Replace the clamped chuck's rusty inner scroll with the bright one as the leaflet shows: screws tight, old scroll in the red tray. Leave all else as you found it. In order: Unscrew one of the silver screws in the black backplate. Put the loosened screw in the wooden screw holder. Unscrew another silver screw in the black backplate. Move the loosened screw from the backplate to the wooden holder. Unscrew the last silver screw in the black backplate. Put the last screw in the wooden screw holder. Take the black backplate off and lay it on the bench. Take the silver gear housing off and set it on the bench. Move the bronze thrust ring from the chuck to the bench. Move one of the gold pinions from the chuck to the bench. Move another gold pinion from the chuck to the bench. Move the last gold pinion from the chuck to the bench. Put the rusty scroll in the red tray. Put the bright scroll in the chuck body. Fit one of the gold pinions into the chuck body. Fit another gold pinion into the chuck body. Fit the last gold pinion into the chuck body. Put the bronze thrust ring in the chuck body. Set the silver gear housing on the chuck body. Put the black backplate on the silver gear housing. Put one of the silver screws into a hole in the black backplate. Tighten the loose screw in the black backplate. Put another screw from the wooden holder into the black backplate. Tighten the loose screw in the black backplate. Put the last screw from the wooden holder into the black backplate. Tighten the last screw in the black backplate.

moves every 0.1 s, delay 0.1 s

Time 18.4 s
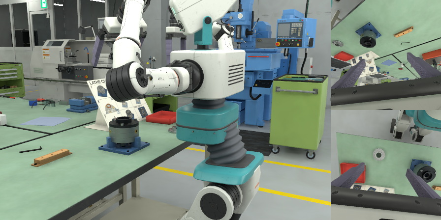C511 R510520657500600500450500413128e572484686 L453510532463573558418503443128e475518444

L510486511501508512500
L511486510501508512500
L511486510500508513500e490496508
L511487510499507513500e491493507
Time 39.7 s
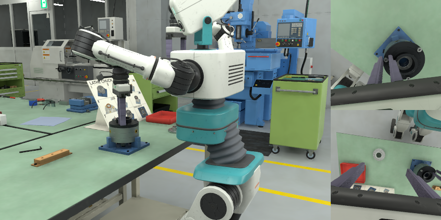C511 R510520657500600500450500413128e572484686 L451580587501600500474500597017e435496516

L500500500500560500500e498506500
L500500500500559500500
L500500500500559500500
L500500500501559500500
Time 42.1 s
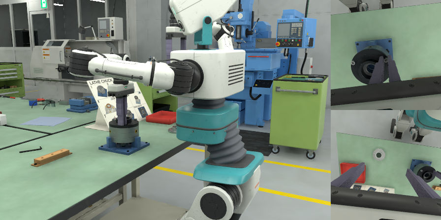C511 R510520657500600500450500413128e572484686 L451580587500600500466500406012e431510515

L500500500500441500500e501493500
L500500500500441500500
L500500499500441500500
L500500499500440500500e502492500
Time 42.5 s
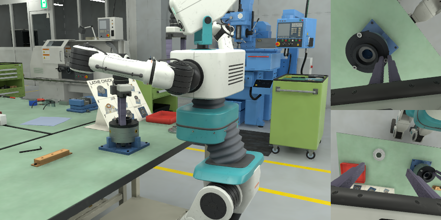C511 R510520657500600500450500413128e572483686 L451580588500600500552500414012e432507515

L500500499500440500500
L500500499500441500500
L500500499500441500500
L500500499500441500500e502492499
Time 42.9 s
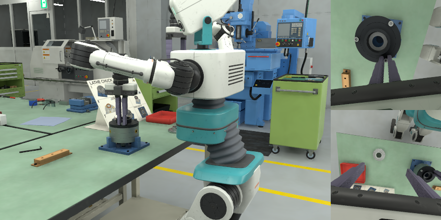C511 R510520657500600500450500413128e572484686 L451580588500600500599500487012e432504515

L500500499500441500500
L500500499499441500500
L501500499499441500500e503490502
L501500499500440500500
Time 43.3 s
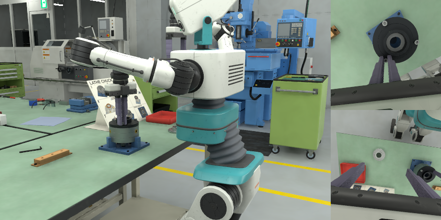C511 R510520657500600500450500413128e572484686 L451580588501600500564500577012e434500515

L501500499500440500500
L501500499499441500500
L501500500499441500500e504489503
L501500500500441500500
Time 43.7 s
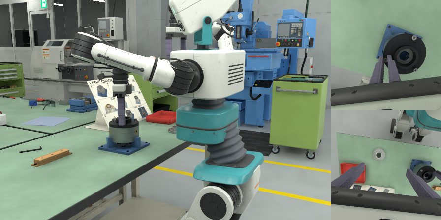C511 R510520657500600500450500413128e572484686 L451580587500600500491500600012e434497515

L501500500500441500500
L501500500500445500510
L501500500500465500505
hold
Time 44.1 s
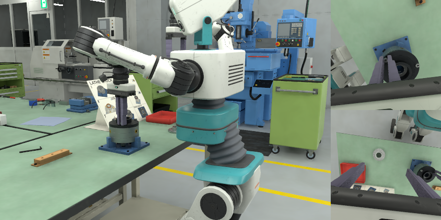C511 R510520657500600500450500413128e572484686 L451579587500600501418500557012e436493516

hold
L499499500
hold
hold
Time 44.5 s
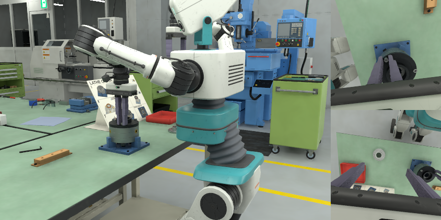C511 R510520657500600500450500413128e572484686 L451579587500600500412500548017e436492516

hold
L500500500500525500500e499502500
L500500500500550500500
L500500500500558500500
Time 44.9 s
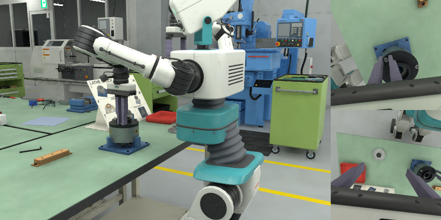C511 R510520657500600500450500413128e572484686 L451579587500600500435500576017e436494516

L500501500500559500500
L500501500500559500500
L500500500500559500500e498507501
L500500500500559500500
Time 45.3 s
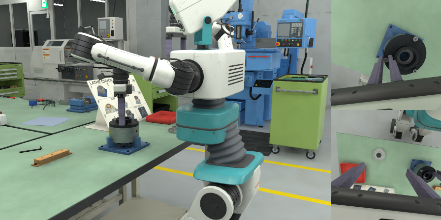C511 R510520657500600500450500413128e572484686 L451579587500600500518500598017e434498515

L500500500500560500500
L500500500500560500500
L500500500500559500500
L500500500500559500500e499504500
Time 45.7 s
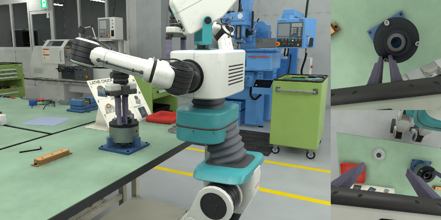C511 R510520657500600500450500413128e572484686 L451579587500600500583500556017e433502515

L500501500500559500500
L500500500500559500500
L500500500500559500500
L500500500500559500500
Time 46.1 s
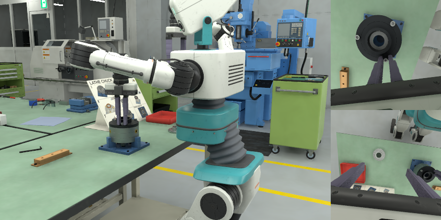C511 R510520657500600500450500413128e572484686 L451579587500600500596500471017e432504515

L500500500500560500500e499505500
L500501500500560500500
L500500500500559500500
L500500500499559500500
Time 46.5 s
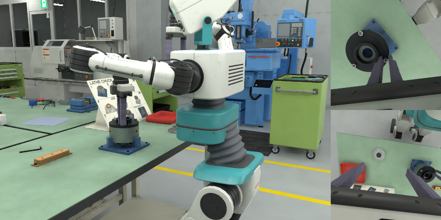C511 R510520657500600500450500413128e572484686 L451580587500600500536501407017e432507515

L500500500499559500500e499503500
L500501501500559500500
L500500500500555500483
L500500500500535500500
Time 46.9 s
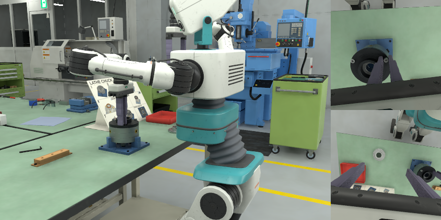C511 R510520657500600500450500413128e572484686 L451580587500600500443500418017e431511515

hold
L500500500500502500500
L500500500500496500500
L500500500500475500500
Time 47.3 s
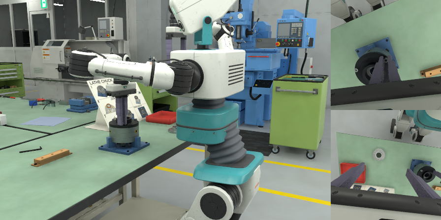C511 R510520657500600500450500413128e572484686 L451580587500600501434500425012e431511515

L500500500500452500500e501494500
L500500500500442500500
L500500500500441500500
L500500500500441500500e501493500
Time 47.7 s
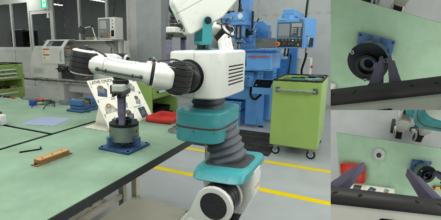C511 R510520657500600500450500413128e572484686 L451580587500600500499500400012e431509515

L500500500500441500500
L500500500500441500500
L500500499500441500500e502492500
L500500499500441500500
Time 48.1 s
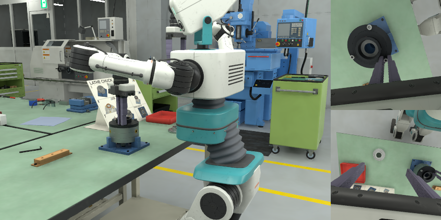C511 R510520657500600500450500413128e572484686 L451579588500600500577500436012e432507515

L500500499500440500500
L500500499500440500500
L500500499500441500500e502492500
L500500499500441500500
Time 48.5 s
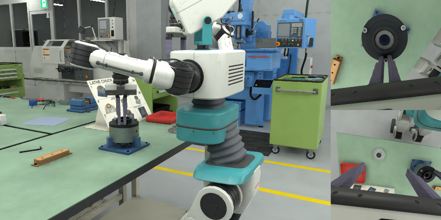C511 R510520657500600500450500413128e572484686 L451579588500600500598500521012e432504515

L500500499500441500500
L501500499500441500500e503490501
L501500499499441500500
L501500499499441500500
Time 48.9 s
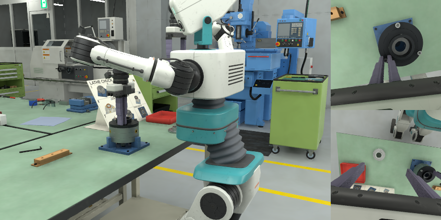C511 R510520657500600500450500413128e572484686 L451579588500600500545500589012e434500515

L501500500500440500500
L501499500500440500500e504489501
L501498500500441500500
L501497500500441500500
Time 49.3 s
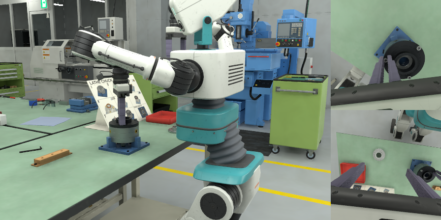C511 R510520657500600500450500413128e572484686 L451579587500600500458500591012e435496516

L501497500500445500500
L500497500500466500500
L499499500500488500500
hold
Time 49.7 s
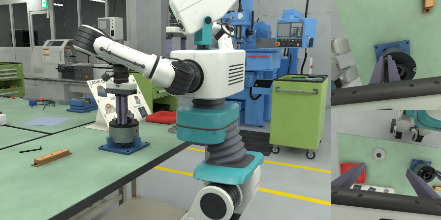C511 R510520657500600500450500413128e572484686 L451578587500600500412500548012e436492516

hold
L500486500e504491498
L500472500500501500500
L498465500500509500500
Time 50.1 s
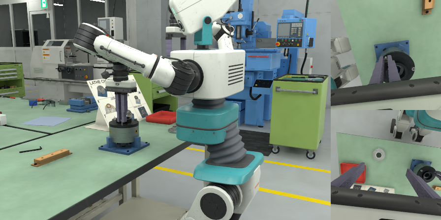C511 R510520657500600500450500413128e572484686 L451574587500600501412500548012e437491515

L493466498500520500500
L478477495500533500500
L463489493500544500500
L456498491499549500500
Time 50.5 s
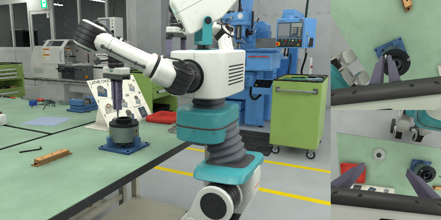C511 R510520657500600500450500413128e572484686 L444562586500600501436500577012e438489511

L454500490499551500500
L455500490500551501500
L455500490501551501500e496511495
L455501490500551501500e497509498
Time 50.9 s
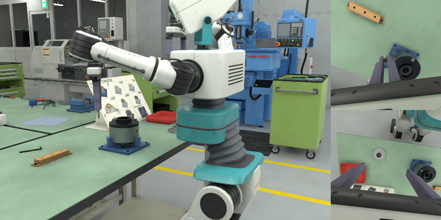C511 R510520657500600500450500413128e572484686 L424562582501600500507500600012e435497508

L455501491500550501500e497510502
L455500491500550501500e497510504
L455501491500551501500e497509507
L457507491500551500500e497510509
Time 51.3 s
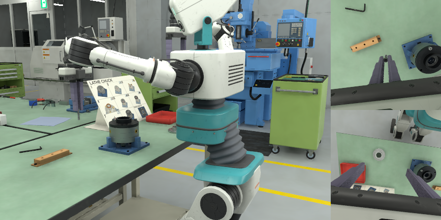C511 R510520657500600500450500413128e572484686 L405562577501600500574500568012e434501508

L460515492500551500500e497512510
L470527494500551501500
L481538496500551501500
L491544499501548501500
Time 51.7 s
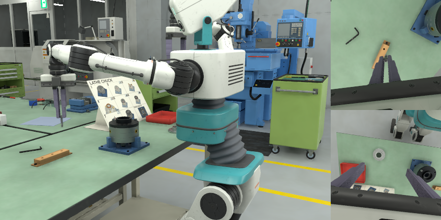C511 R510520657500600500450500413128e572484686 L390571574501600499600499498012e432507512

L497544500501541500500
L500539500500524500500
L501531501500508501500
L501517501
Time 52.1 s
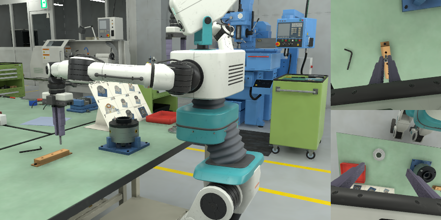C511 R510520657500600500450500413128e572484686 L388590574500600499587500451012e430517512

hold
L500500500
L500500500
L500501500
L500505500
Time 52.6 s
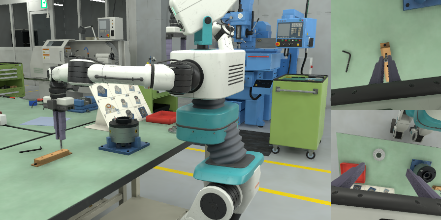C511 R510520657500600500450500413128e572484686 L388592574499600500587500451012e430518512

L501509500
L501509500
L500509500
L500511499
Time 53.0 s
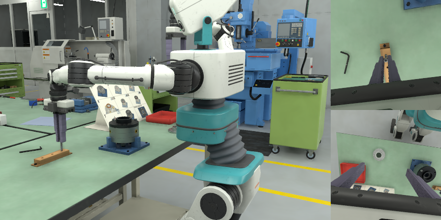C511 R510520657500600500450500413128e572484686 L389595574499600499587500451012e430519512

L500513499
L499509500
hold
hold
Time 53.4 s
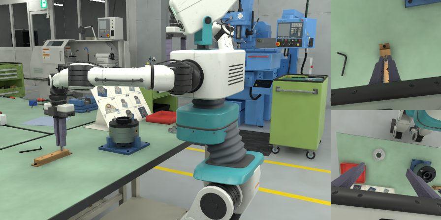C511 R510519657500600500450500413128e572484686 L389599574500600499587500451012e430521512

L500503500
hold
L500503500500501500510
L500503500500501499507
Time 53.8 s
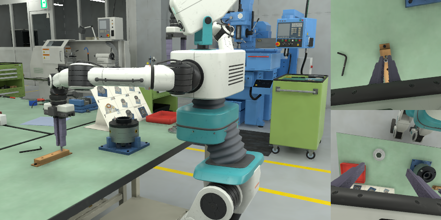C511 R510520657500600500450500413128e572484686 L389599574499600499587500451012e430521512

hold
hold
L500499501
L500491501
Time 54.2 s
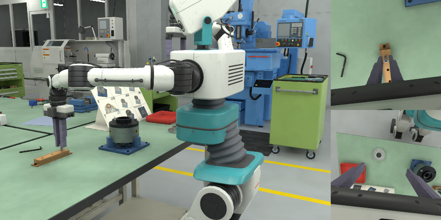C511 R510520657500600500450500413128e572484686 L388599574500600499587499451019e430521512

L500481500
L500468500500501500500
L501457501500505500500
L507450503500522500500
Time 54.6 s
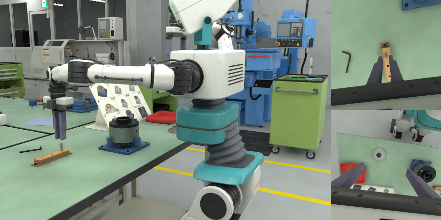C511 R510520657500600500450500413128e572484686 L389589574500600500586500449019e430518512

L516451507500540500500e503476499
L530464514500549500500e503481499
L544480521500550500500e502489500
L551492524500550500500
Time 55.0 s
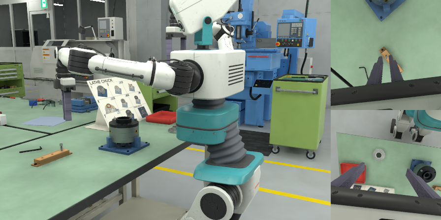C511 R510520657500600500450500413128e572484686 L398571578499600500543501410019e432509511

L553498525499550499500
L553501526499550499500
L553501526500549499500
L553500525500549499500
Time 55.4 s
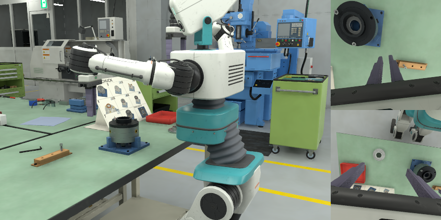C511 R510520657500600500450500413128e572484686 L421570590499600500468500405019e432508514

L554500525500550499500e502498524
L554501525500550499500e503498527
L553500525500549499500e505498531
L551500524500548499500
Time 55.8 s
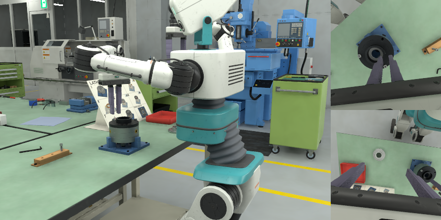C511 R510519657500600500450500413128e572484686 L445570601499600500412500453019e432507525

L547501523500545500500
L533509516500535500500
L518515508500523499500
L507512503501512499500
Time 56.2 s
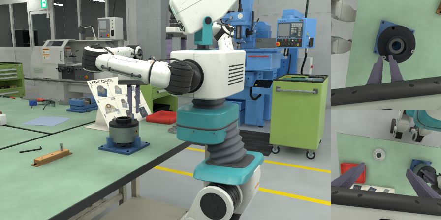C511 R510520657500600500450500413128e572484686 L462572609499600500401499511019e435508538

hold
hold
hold
L499508500500505500500
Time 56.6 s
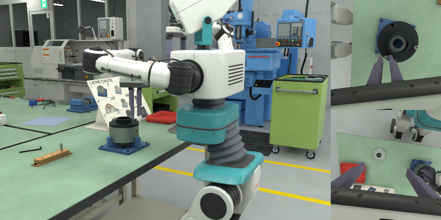C511 R510520657500600500450500413128e572484686 L463574609500600501402500517019e435510539

L500515500499510500500
L500513500499507500500
L500507500500502500481
L500504500
